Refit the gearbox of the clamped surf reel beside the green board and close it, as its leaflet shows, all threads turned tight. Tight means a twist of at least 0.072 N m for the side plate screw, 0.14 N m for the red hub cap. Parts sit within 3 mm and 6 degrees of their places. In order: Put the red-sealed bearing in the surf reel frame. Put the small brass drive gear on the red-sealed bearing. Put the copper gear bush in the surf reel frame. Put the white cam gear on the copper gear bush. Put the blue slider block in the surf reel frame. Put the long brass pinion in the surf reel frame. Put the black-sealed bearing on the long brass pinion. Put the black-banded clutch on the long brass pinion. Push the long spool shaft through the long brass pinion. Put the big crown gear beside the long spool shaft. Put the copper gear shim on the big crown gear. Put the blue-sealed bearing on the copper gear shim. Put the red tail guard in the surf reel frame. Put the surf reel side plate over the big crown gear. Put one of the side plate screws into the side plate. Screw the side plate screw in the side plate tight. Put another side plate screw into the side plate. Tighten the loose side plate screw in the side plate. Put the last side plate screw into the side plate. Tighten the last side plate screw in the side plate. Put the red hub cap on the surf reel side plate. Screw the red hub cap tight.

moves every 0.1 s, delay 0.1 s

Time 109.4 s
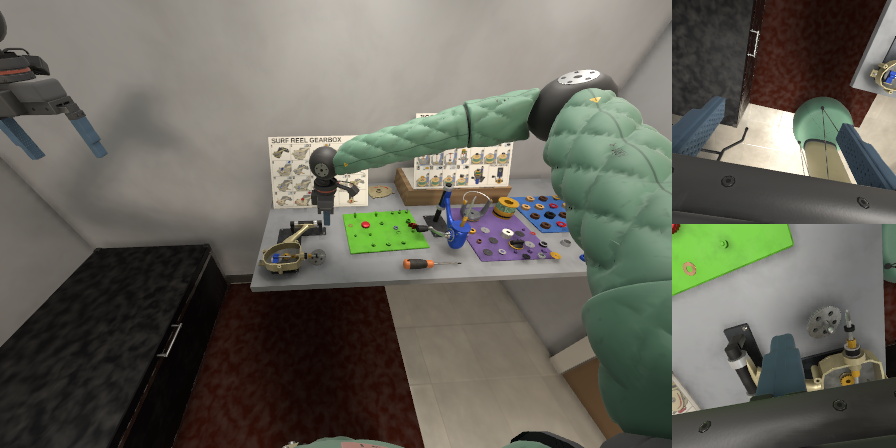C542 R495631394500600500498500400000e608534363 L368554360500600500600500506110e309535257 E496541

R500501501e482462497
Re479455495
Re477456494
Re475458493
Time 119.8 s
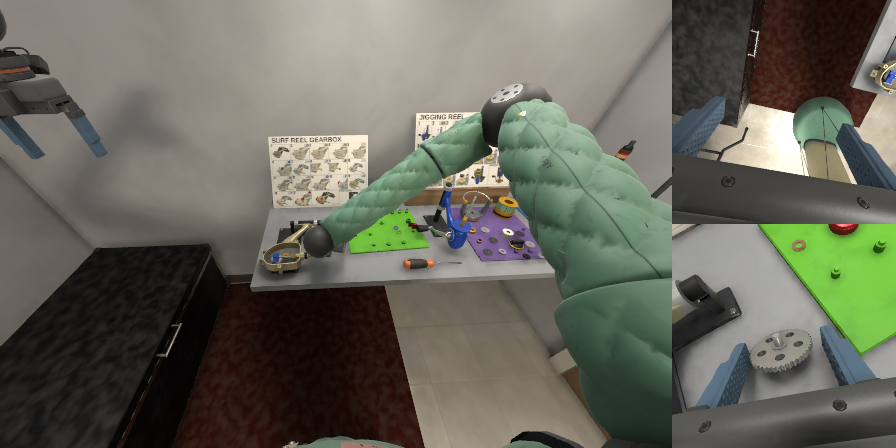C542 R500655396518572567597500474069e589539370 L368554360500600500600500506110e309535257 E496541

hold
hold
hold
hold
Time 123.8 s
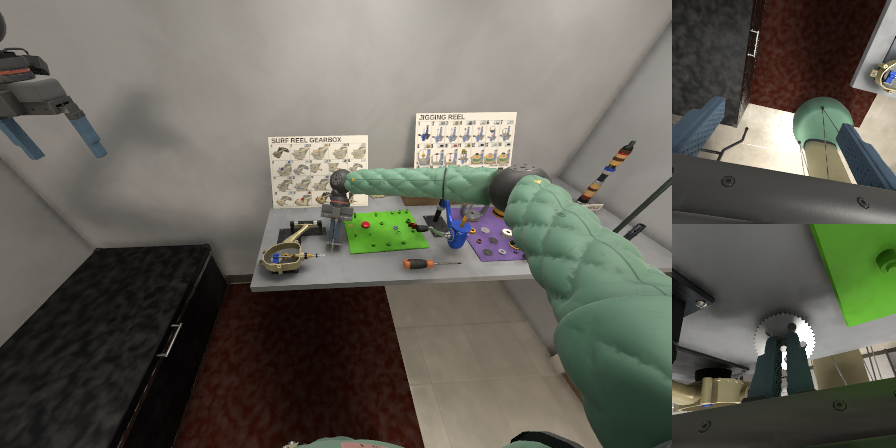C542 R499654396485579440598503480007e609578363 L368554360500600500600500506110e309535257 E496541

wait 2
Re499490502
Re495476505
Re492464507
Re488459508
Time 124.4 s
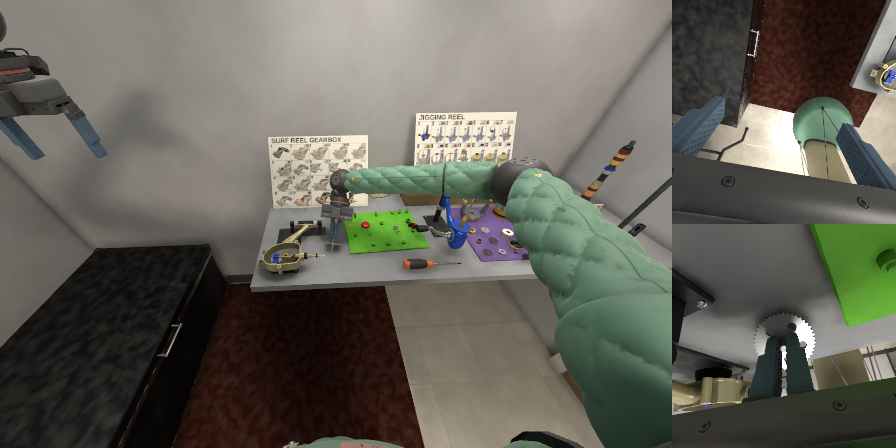C542 R499654396485578440598503480006e608574364 L368555360500600500600500506110e309536257 E496541

Re486459507 Le499504498
Re485459506 Le499502498
R501501501e483460505
Re481461504
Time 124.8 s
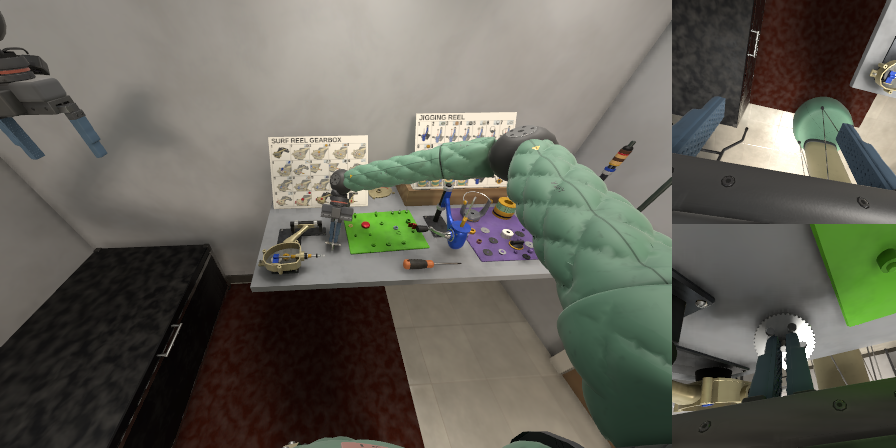C542 R499654396485579440598503479006e602558367 L368554360500600500600500506110e309536257 E496541

Re479461503
Re478464502
Re475466502
Re473466501
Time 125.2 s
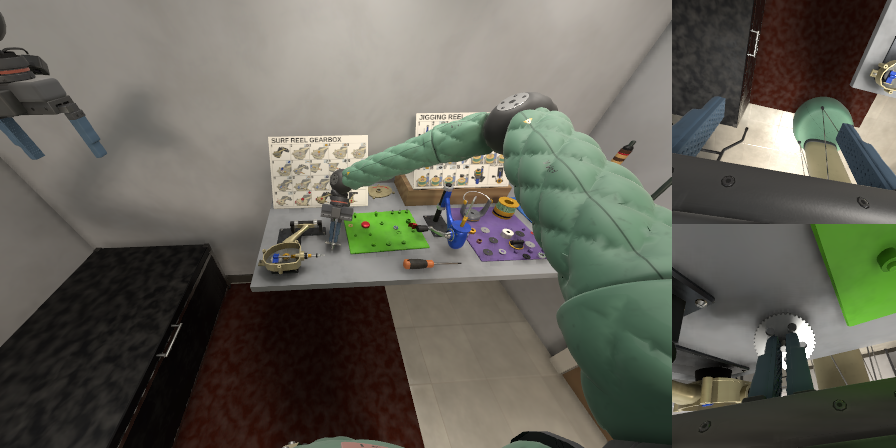C542 R499653396485579440598503479006e594543369 L368554360500600500600500506110e309536257 E496541

Re471466500
Re473470499
hold
hold
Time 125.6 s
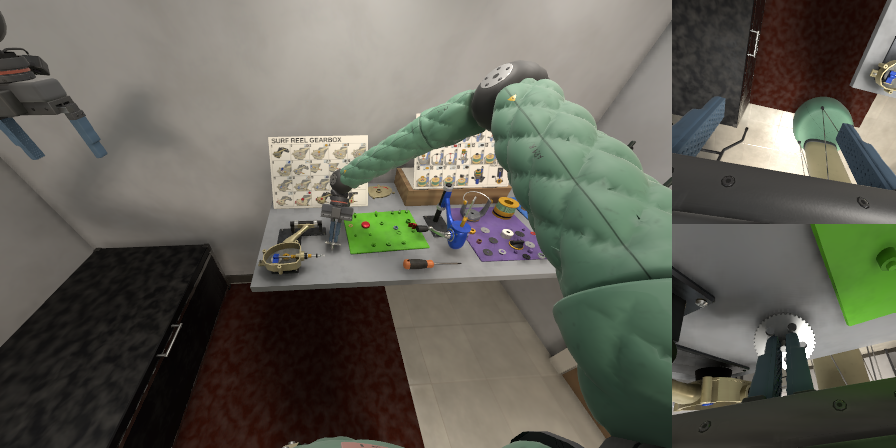C542 R500653396485579440598503479006e583531369 L368554360500600500600500506110e309536257 E496541

hold
hold
hold
R500490501e507495498
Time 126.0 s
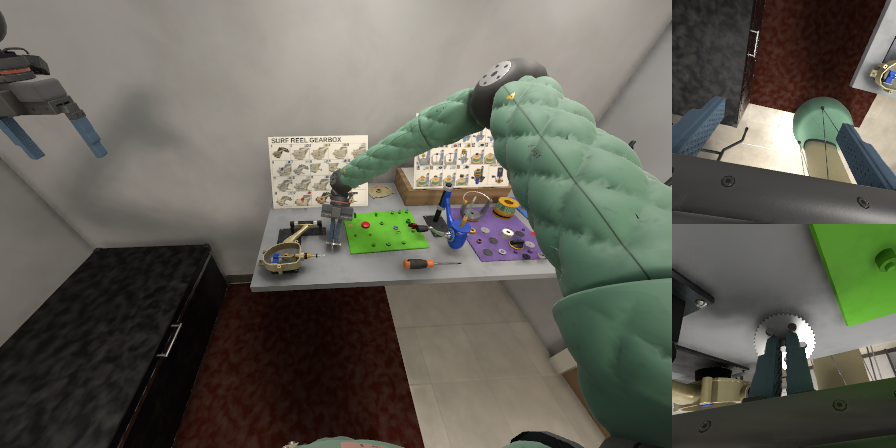C542 R500653396485579440598503479006e582530369 L368554360500600500600500506110e309536257 E496541

R500478501502498500500e516490495
R498464500509493499500e521481492
R492458496516487498500e520476490
R479462489520484497500e512479492
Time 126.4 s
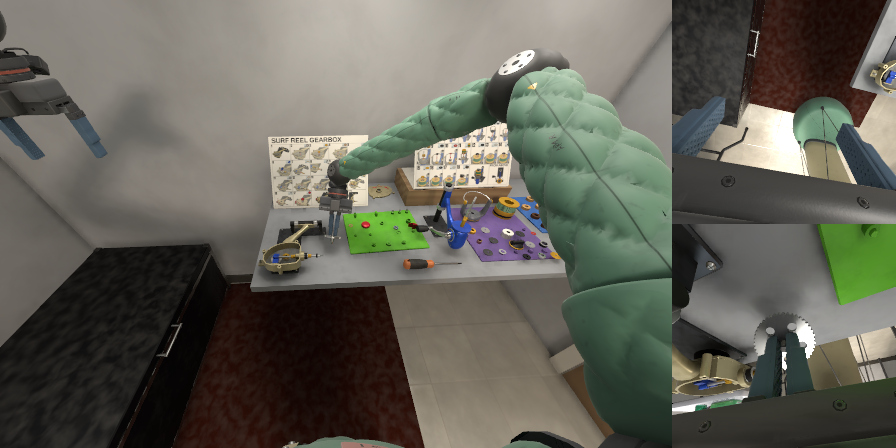C542 R499643395490584446599503486006e587527367 L368554360500600500600500506110e309536257 E496541

R466474483522484498500e500486496
R457488478521484500500e481484499
R452496475519485501500e468475498
R451501473517487502500e457473498
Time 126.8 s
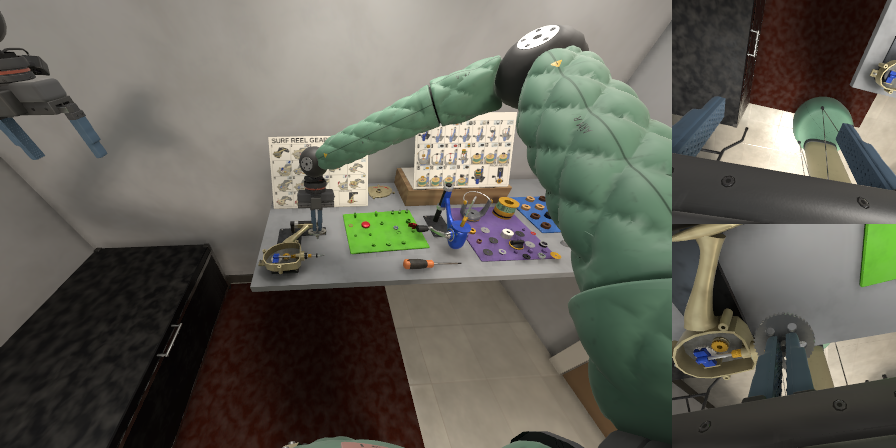C542 R484632388501596473599501510006e587519365 L368554360500600500600500506110e309536257 E496541

R452504473516488503500e453474496
R457508476516488504500
R463514481516488504500
R478517490512490504500
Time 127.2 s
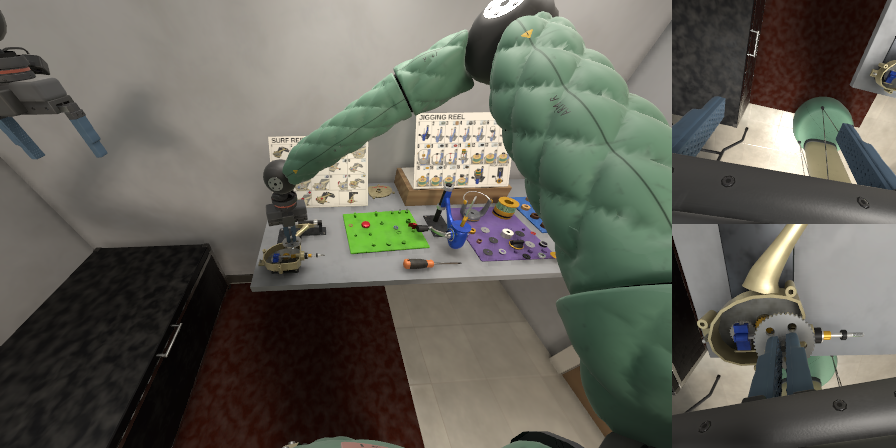C542 R465634377501600497596500528006e569509365 L368554360500600500600500506110e309536257 E496541

R491519497507494503500
R499514501503497502500
hold
hold
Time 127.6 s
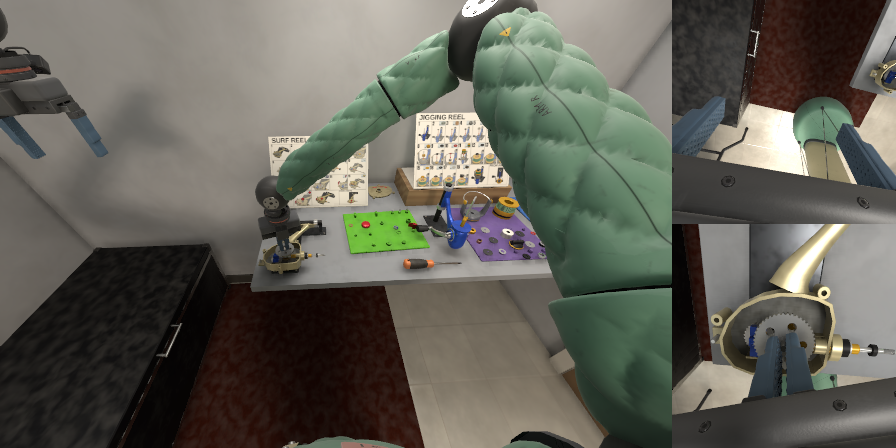C542 R461640376497600506593500536006e561508364 L369554360500600500600500506110e310536258 E496541

hold
hold
R501503501501499500500
R501505501e492495498
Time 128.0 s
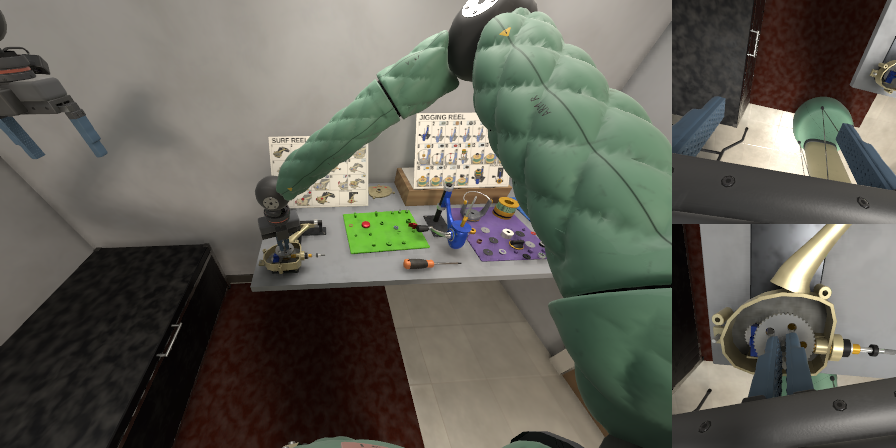C542 R461640376497600506593500536006e561508364 L368554360500600500600500506110e310536258 E496541

R501506501501499500500
R501506501
hold
hold
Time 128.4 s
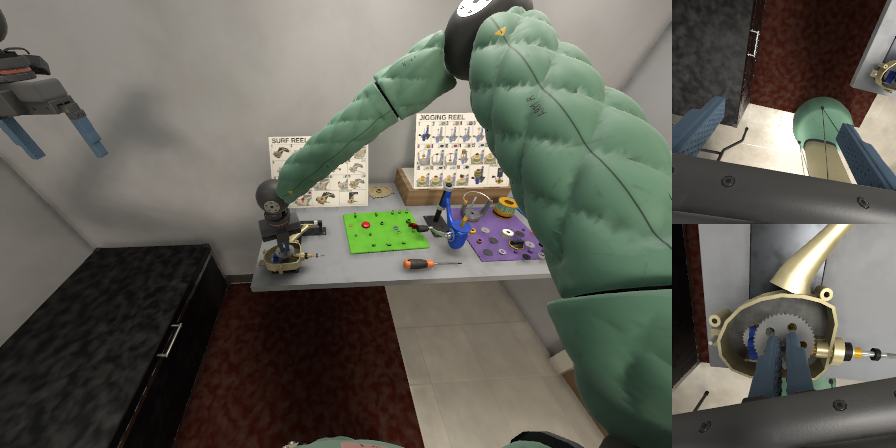C542 R461642375497600507593500537006e559508364 L368554360500600500600500506110e310536258 E496541

hold
R501504501
R501506501
R500506501
R500503501
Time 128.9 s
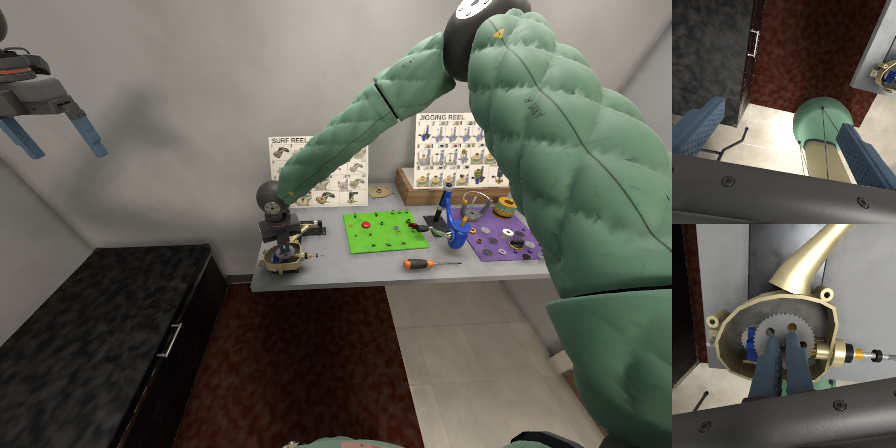C542 R461643375497600508593500537006e559509365 L368554360500600500600500506110e309536258 E496541

hold
hold
R501502501499500500510
hold
hold
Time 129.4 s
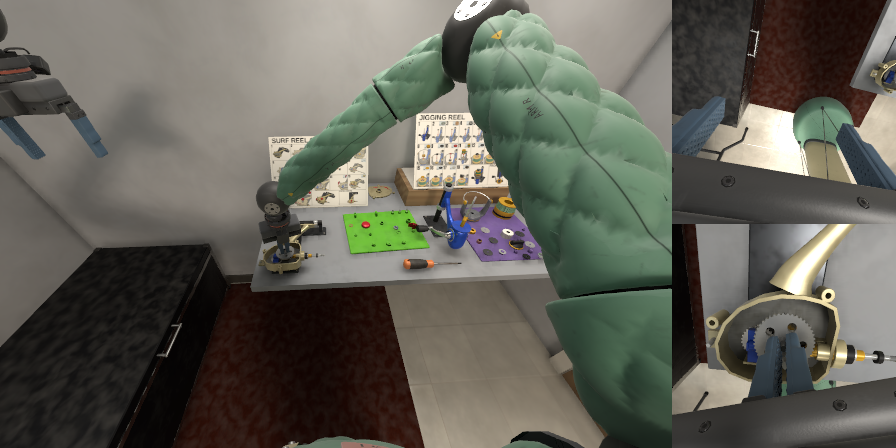C542 R461643375497600507593500537006e559509365 L368554360500600500600500506110e309536258 E496541

hold
R501498501
R501491501
R505488505
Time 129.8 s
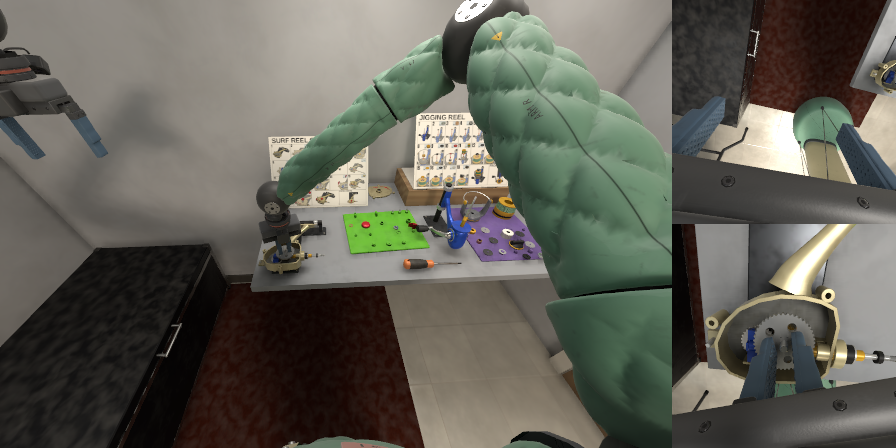C542 R461643375497600507593500537016e559509365 L368554360500600500600500506110e310536257 E496541

R514492512499502500500
R525498521499503499500
R535503530499503499500e535511503
R541506536499503500509e546521505
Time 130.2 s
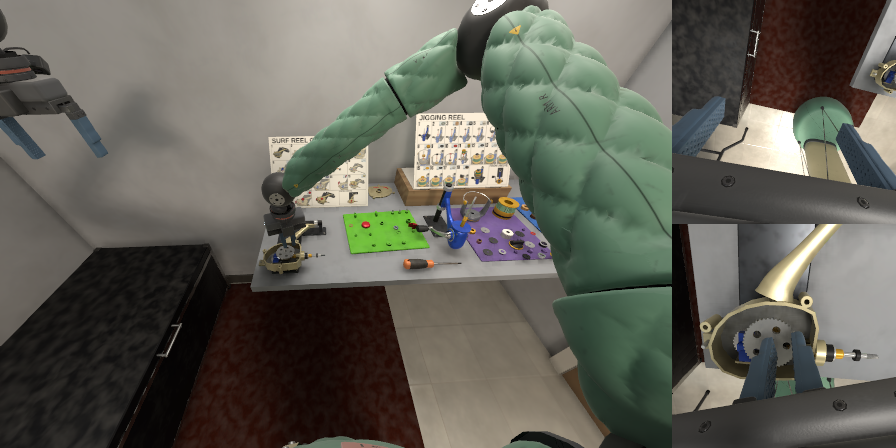C542 R466639380498600506594500535016e566508364 L369554360500600500600500506110e310536258 E496541

R544509537498503500500e548522503
R544509538499503500500e548528502
R544509538499503499500e544526500
R545509539499504499500e538518497
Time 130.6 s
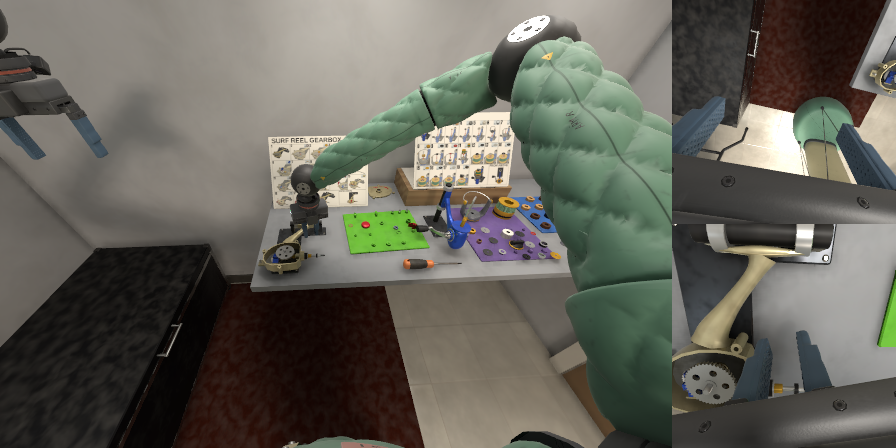C542 R483641394498600504595500531025e585519366 L368554360500600500600500506110e309536257 E496541

R543508538498503500500e530509495
R543509537498503500500e529512495
R545509539499503499500e536525495
R542512535499504499500e531527496
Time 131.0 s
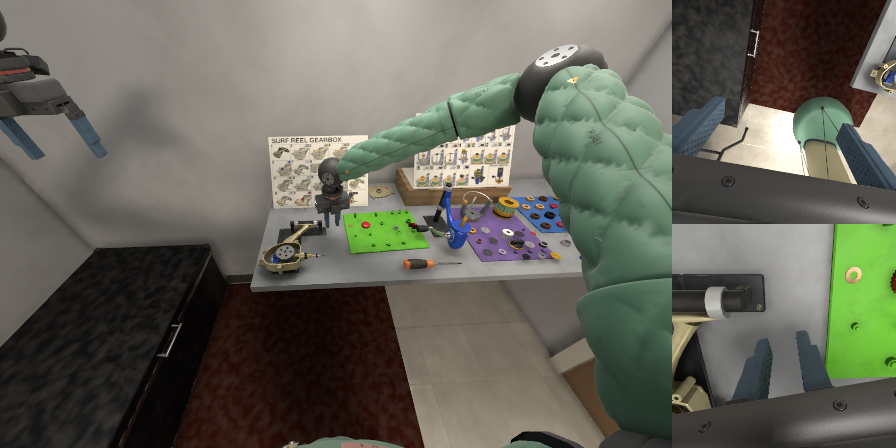C542 R501644409499600502596500527025e600526364 L368554360500600500600500506110e309536257 E496541

R538517532499504500500
R526520523499503500500
R514523512
R505519505
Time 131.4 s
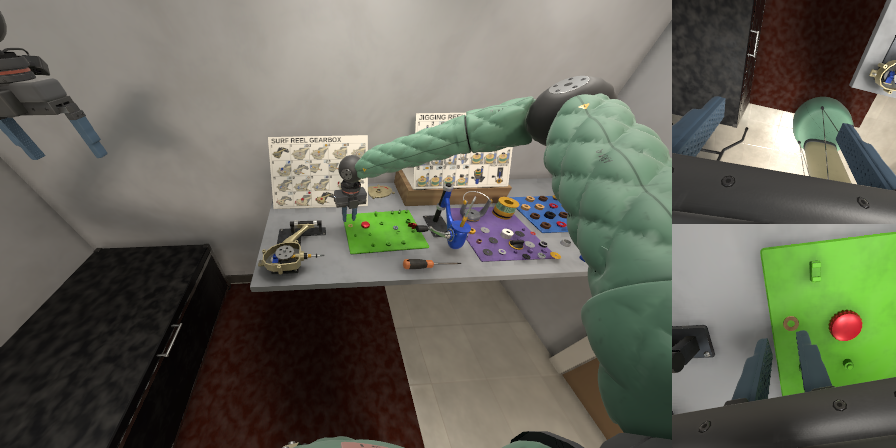C542 R516650422500600500598500522025e609537363 L368554360500600500600500506110e309536257 E496541

R501511502
hold
hold
hold
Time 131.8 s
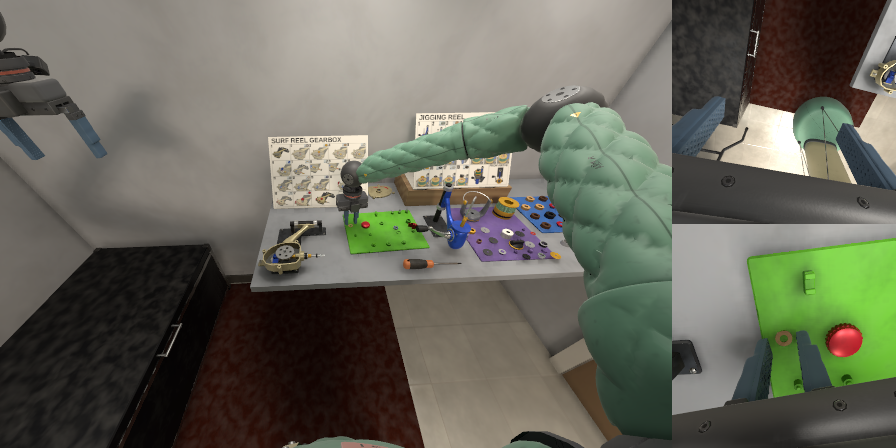C542 R517654423500600500598500521025e609539364 L368555360500600500600500506110e309536257 E496541

R501509500
R501515500
R501513500
hold
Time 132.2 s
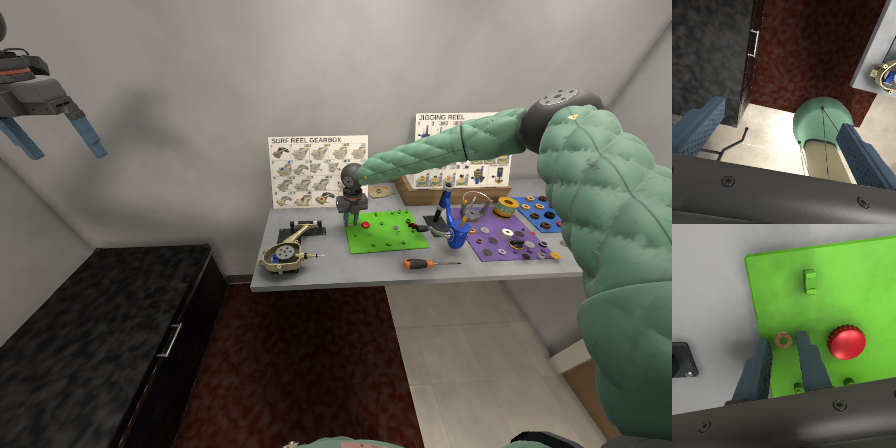C542 R517657422500600500598500521025e609541364 L368554360500600500600500506110e309536257 E496541

hold
hold
R500503501500500500475
hold
hold
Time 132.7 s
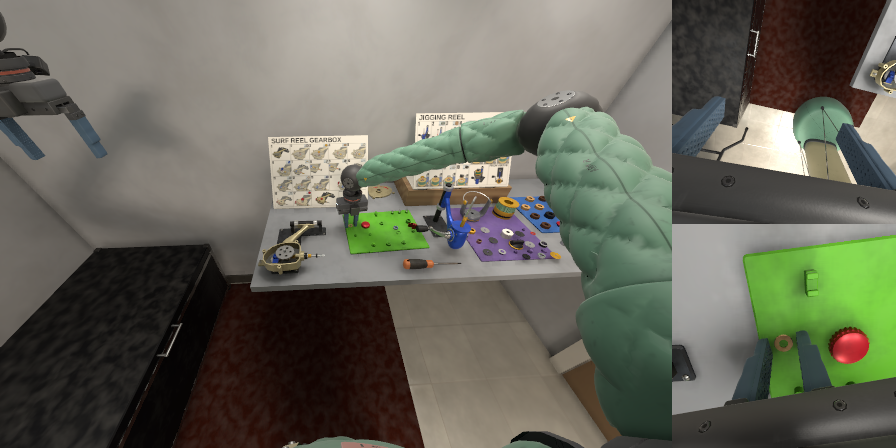C542 R517658422500600500598500521024e608542364 L368554360500600500600500506110e309536257 E496541

hold
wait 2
R501495501
R499488500e500486498
R491484493
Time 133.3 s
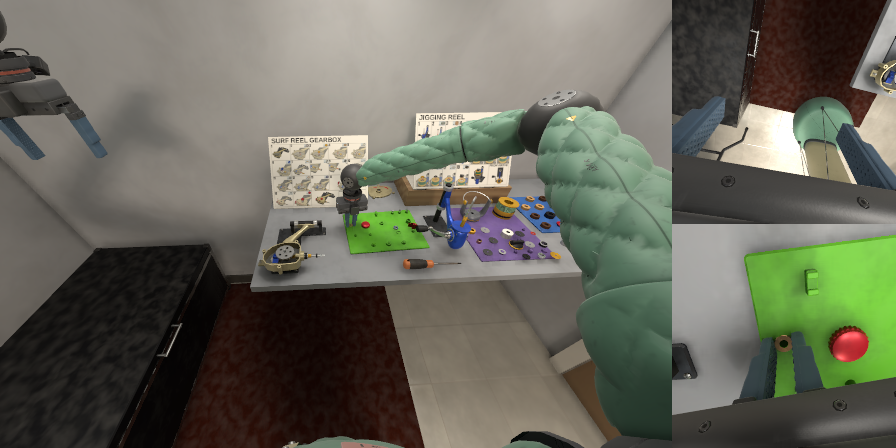C542 R517656422500600500598500521017e609541364 L368555360500600500600500506110e309536257 E496541

R481486484
R469488474499501500500
R462488468
R457488463e477483504
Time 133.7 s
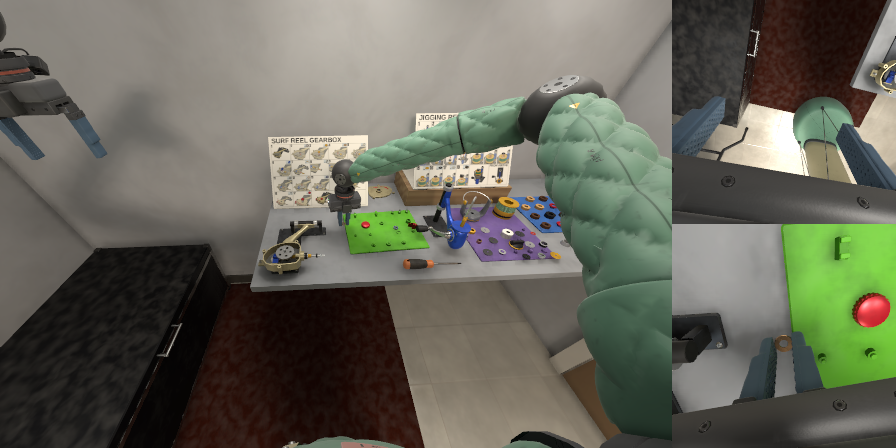C542 R507650414500600500598500520017e606536364 L368554360500600500600500506110e309536257 E496541

R457489463e474482504
R458489464e473484504
R458489464e471486504
R456488463
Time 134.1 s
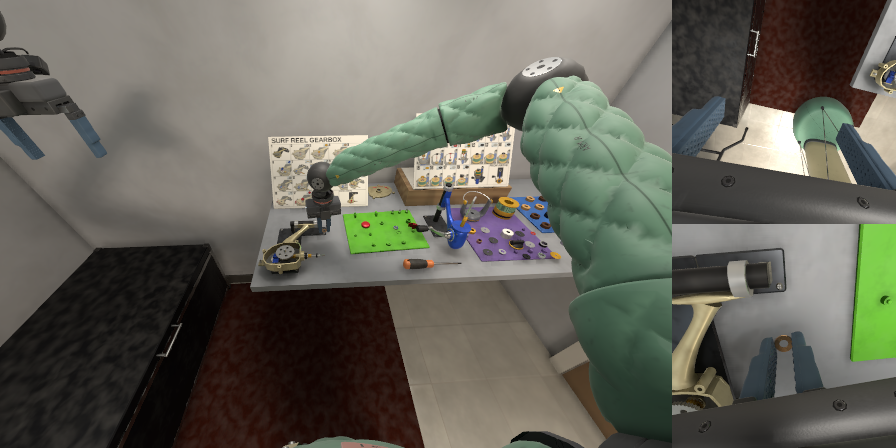C542 R489644399500600500598500520017e595530366 L368554360500600500600500506110e309536257 E496541

R456488463
R456488464
R459490465e464487502
R463493469
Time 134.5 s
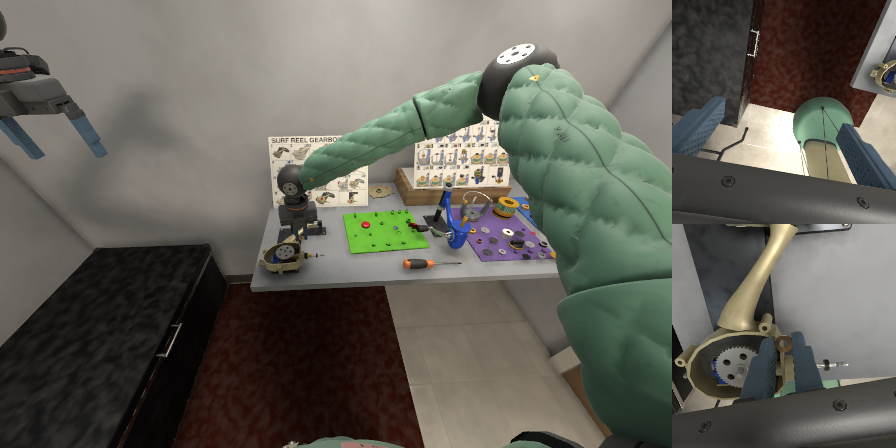C542 R471638384500600500598500520017e582525368 L368554360500600500600500506110e309536257 E496541

R472499476500501500500
R484507486
R495511496
R500510500
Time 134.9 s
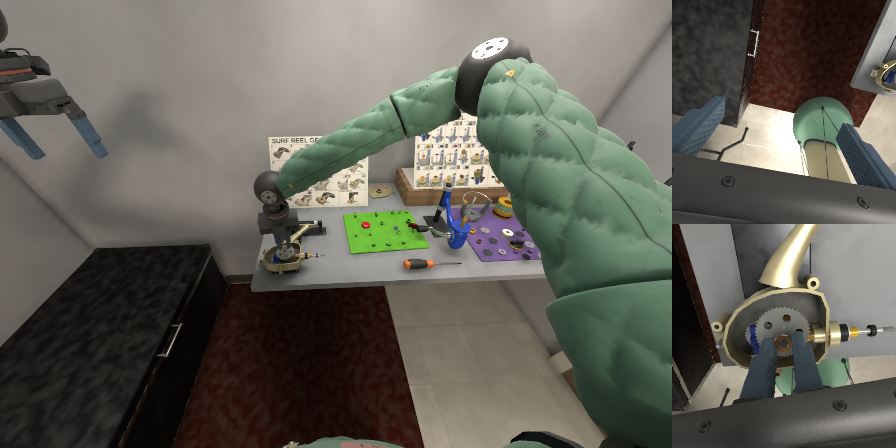C542 R461639375501600500598499519017e571523369 L368555360500600500600500506110e310536258 E496541

hold
hold
hold
R501504502
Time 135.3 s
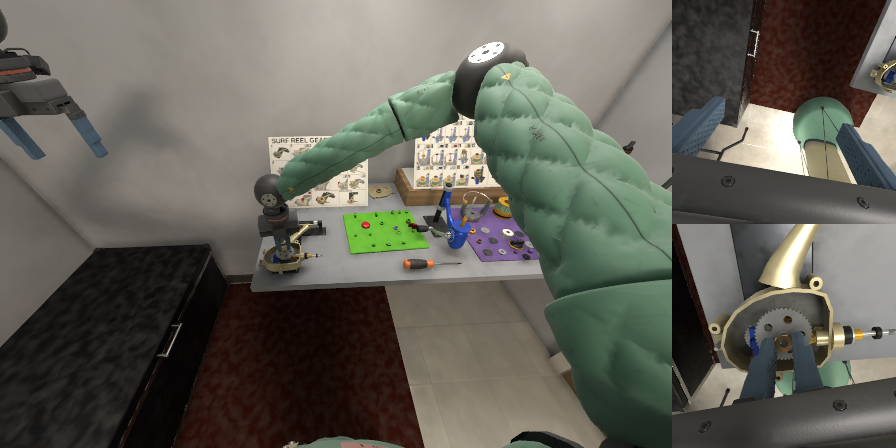C542 R461640375500600500598500519017e570525369 L368555360500600500600500506110e309536257 E496541

R501506502
R501507502
R501506501
hold
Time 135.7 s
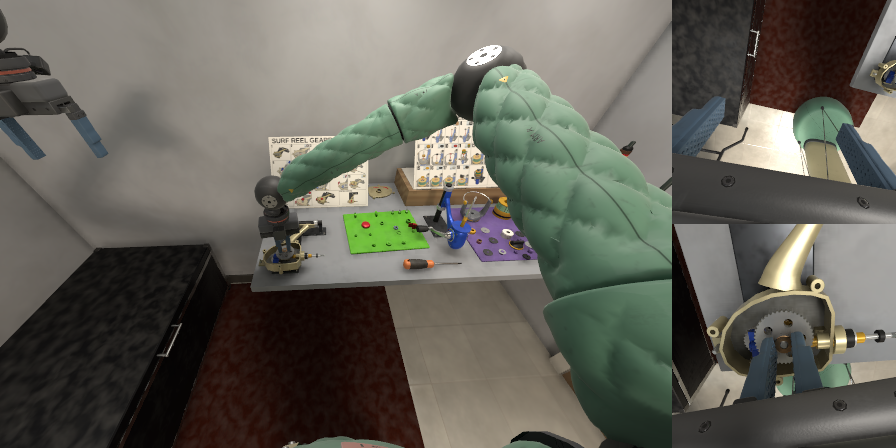C542 R461642375500600500598500520016e570526370 L368555360500600500600500506110e309536257 E496541

hold
hold
R501505501
R501508501
R501507501
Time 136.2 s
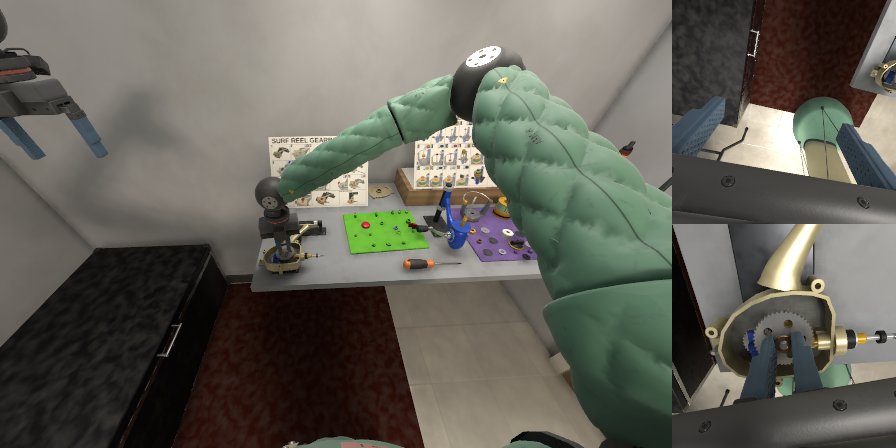C542 R461643375500600500598500520016e570526370 L368555360500600500600500506110e309536257 E496541

hold
hold
R501503501499500500510
R501503501499500500509
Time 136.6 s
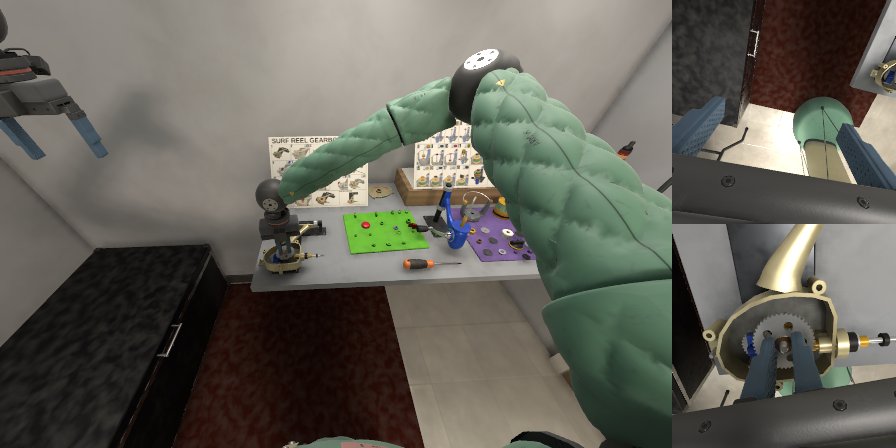C542 R461644375500600500598500520016e570527370 L368555360500600500600500506110e309536257 E496541

hold
hold
R500498501
R501491501
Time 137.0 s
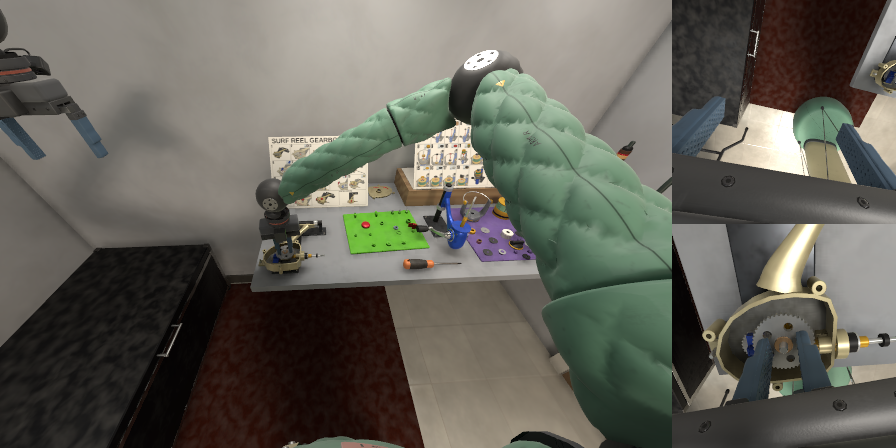C542 R461644375500600500598500519025e570528370 L368555360500600500600500506110e309536257 E496541

R507488503e506486496
R517491508
R530497514500501500500
R543502520
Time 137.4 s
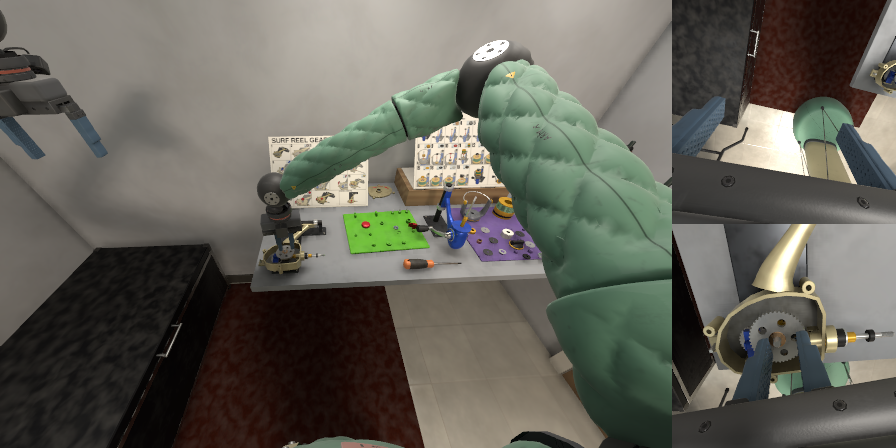C542 R464639376500600500598500520025e573524369 L368554360500600500600500506110e310536257 E496541

R551506523500501501506e543498493
R555507525500501501500
R554507524500502500500
R553507524e543500489
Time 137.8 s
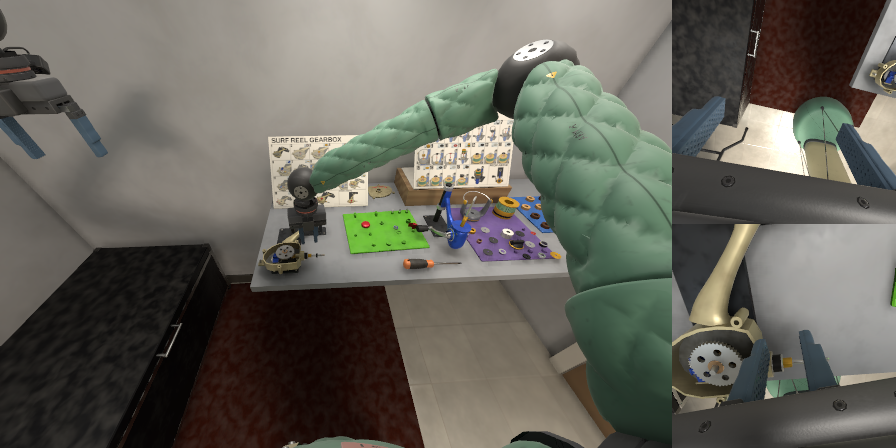C542 R483640385499600500598501518031e590524366 L368554360500600500600500506110e309536257 E496541

R553507524500502499500e540500488
R554507525e540501487
R554507524500502500500e539503486
R554507524e546513484
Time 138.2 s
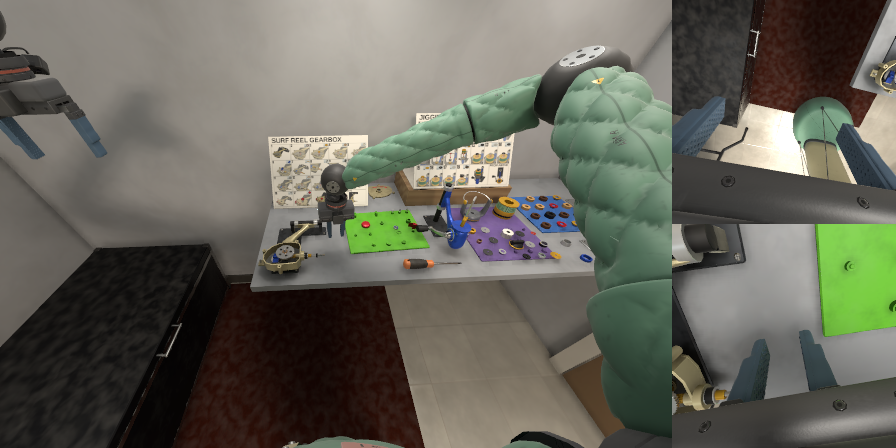C542 R505643394500600500599500516031e608526361 L368554360500600500600500506110e309536257 E496541

R555508525500501500500e548522483
R553508524500501500500
R554508525500502500500
R554507525
